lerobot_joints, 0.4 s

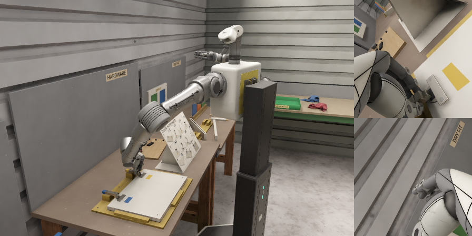R joints -2 66 35 122 -108 36 -75, 533 -384 621, 62 77 11, 78 -62 -4, 104, tips 9 -10 133, 25 112 135, 7 113 135, -11 113 131. L joints -5 84 -46 99 -39 26 60, 379 445 53, 20 4 -98, -29 96 -2, 10, tips 16 -36 134, 25 -62 135, 7 -62 134, -11 -47 60. Torso joints 901. Base. Camera -648 1398 809, 59 -75 -31, -79 -61 0
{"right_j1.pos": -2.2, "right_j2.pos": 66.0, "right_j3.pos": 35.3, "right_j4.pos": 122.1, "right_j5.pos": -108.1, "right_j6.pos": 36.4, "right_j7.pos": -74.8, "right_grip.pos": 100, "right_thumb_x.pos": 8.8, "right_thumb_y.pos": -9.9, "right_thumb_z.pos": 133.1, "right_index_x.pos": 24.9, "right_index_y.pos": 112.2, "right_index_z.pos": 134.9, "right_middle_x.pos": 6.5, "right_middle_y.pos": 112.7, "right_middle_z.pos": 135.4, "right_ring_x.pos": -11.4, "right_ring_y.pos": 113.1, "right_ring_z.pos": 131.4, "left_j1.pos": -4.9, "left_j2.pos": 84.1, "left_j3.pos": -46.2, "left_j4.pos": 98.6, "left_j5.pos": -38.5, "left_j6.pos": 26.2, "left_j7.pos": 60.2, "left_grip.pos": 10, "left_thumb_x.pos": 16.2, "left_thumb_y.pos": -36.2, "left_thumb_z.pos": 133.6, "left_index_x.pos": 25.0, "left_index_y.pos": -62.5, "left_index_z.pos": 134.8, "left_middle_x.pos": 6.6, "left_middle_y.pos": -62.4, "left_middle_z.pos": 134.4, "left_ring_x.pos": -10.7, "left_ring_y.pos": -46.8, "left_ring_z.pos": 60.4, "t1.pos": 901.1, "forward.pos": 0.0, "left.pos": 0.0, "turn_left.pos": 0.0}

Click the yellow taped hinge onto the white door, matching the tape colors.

{"right_j1.pos": -1.7, "right_j2.pos": 66.3, "right_j3.pos": 34.9, "right_j4.pos": 122.0, "right_j5.pos": -108.5, "right_j6.pos": 36.6, "right_j7.pos": -74.3, "right_grip.pos": 100, "right_thumb_x.pos": 8.8, "right_thumb_y.pos": -9.9, "right_thumb_z.pos": 133.1, "right_index_x.pos": 24.9, "right_index_y.pos": 112.2, "right_index_z.pos": 134.9, "right_middle_x.pos": 6.5, "right_middle_y.pos": 112.7, "right_middle_z.pos": 135.4, "right_ring_x.pos": -11.4, "right_ring_y.pos": 113.0, "right_ring_z.pos": 131.4, "left_j1.pos": -4.3, "left_j2.pos": 82.3, "left_j3.pos": -47.2, "left_j4.pos": 96.9, "left_j5.pos": -39.4, "left_j6.pos": 25.9, "left_j7.pos": 59.6, "left_grip.pos": 0, "left_thumb_x.pos": 19.2, "left_thumb_y.pos": -64.9, "left_thumb_z.pos": 122.1, "left_index_x.pos": 23.0, "left_index_y.pos": -49.3, "left_index_z.pos": 129.7, "left_middle_x.pos": 6.3, "left_middle_y.pos": -50.5, "left_middle_z.pos": 128.5, "left_ring_x.pos": -10.7, "left_ring_y.pos": -46.9, "left_ring_z.pos": 60.4, "t1.pos": 900.0, "forward.pos": 0.0, "left.pos": 0.0, "turn_left.pos": 0.0}
